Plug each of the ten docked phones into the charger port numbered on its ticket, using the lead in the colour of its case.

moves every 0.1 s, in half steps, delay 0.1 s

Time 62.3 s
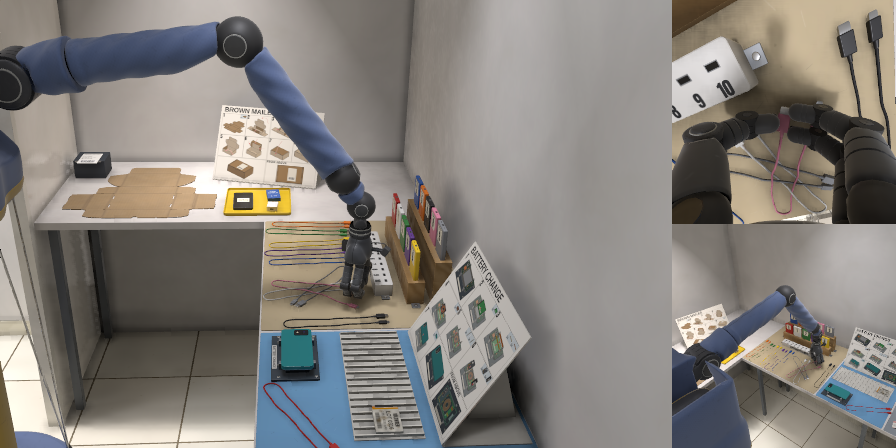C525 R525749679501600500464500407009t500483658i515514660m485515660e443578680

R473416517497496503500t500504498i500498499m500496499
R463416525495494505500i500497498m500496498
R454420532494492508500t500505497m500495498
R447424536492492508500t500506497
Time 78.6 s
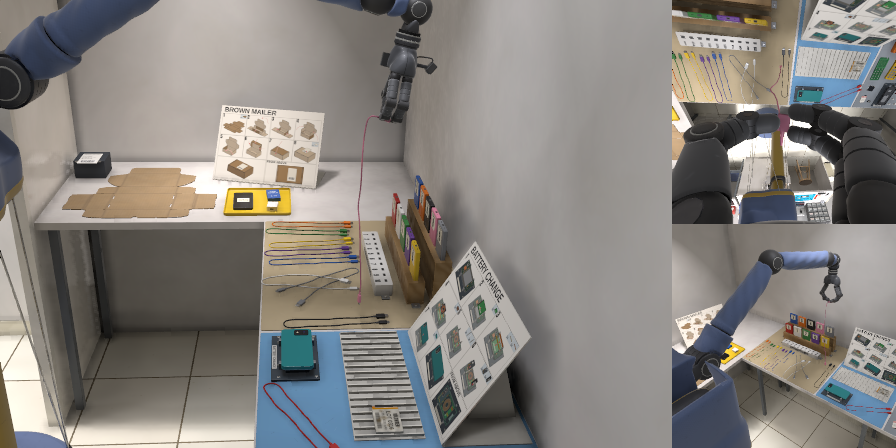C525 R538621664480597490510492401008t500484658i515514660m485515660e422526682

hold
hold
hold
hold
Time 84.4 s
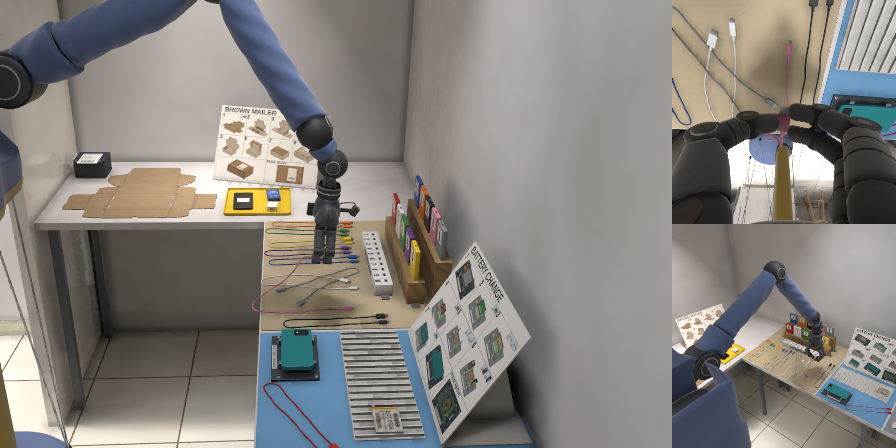C525 R498716663490599497509498400008t500484659i515513660m485515661e431543685

hold
hold
hold
hold
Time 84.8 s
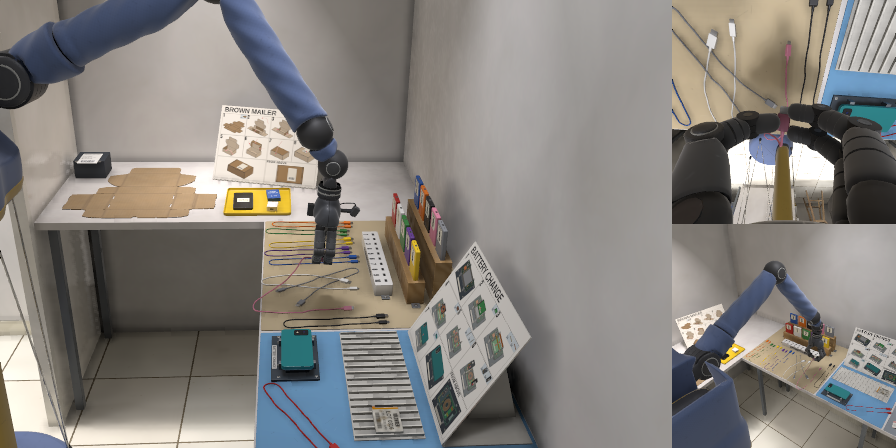C525 R499716663490599497509498400008t500484659i515513660m485515661e431543685

hold
hold
hold
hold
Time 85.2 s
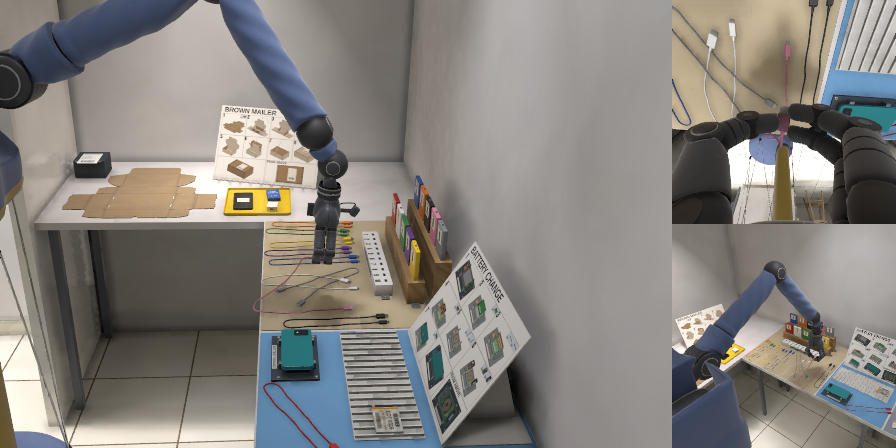C525 R499716663490599497509498400008t500484659i515513660m485515661e431543685

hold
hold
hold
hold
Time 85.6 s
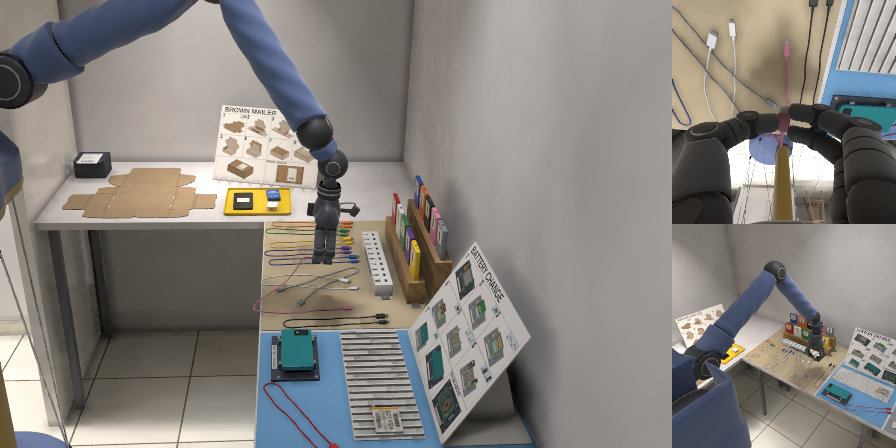C525 R499716663490599497509498400008t500484659i515513660m485515661e431543685

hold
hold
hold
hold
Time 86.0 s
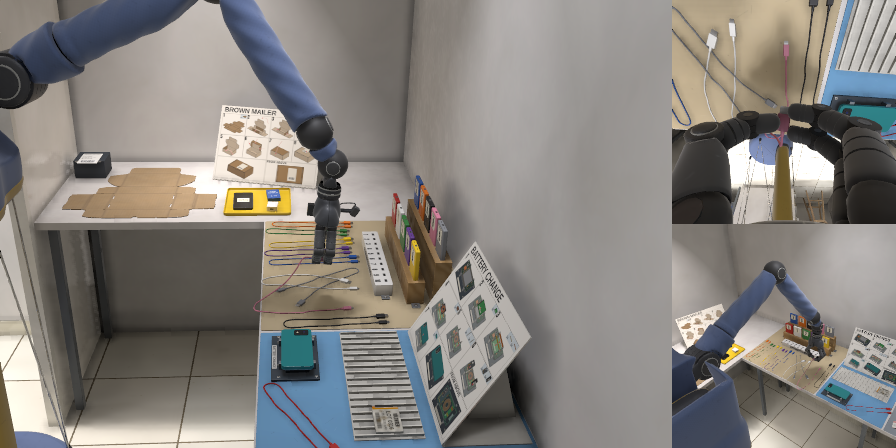C525 R499716663490599497509498400008t500484659i515513660m485515661e431543685

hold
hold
R494484485499500502500
R491472471
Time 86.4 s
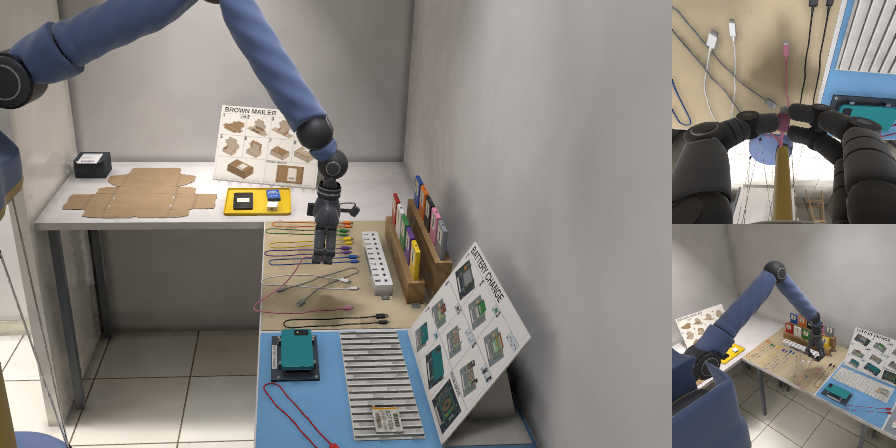C525 R499716663490599497509498400008t500484659i515513660m485515661e431543685

R499476461
R512492456500500502500
R528516464500500500500
R538536480501498498500
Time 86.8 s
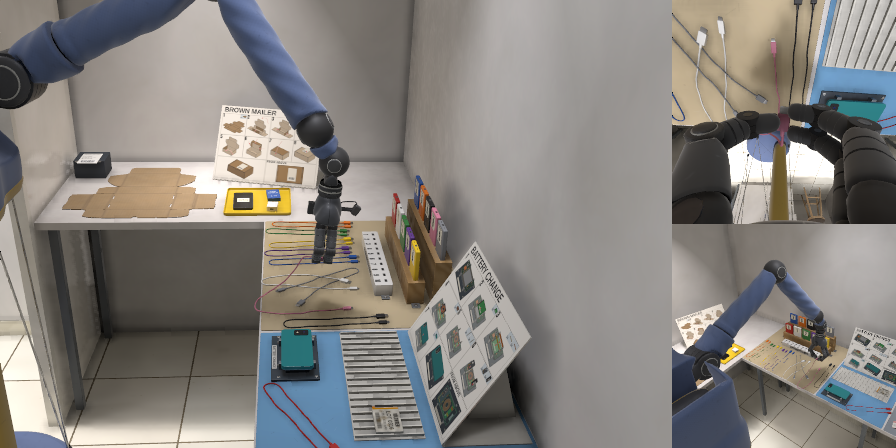C525 R499713656489599496509497400008t500484659i515513660m485515661e431542683

R539544501503494495500t500507496
R534546514502490493500
R525544527502488493500t500507495i500497498m500493496
R523542534502488493500t500508495i500496498m500492496
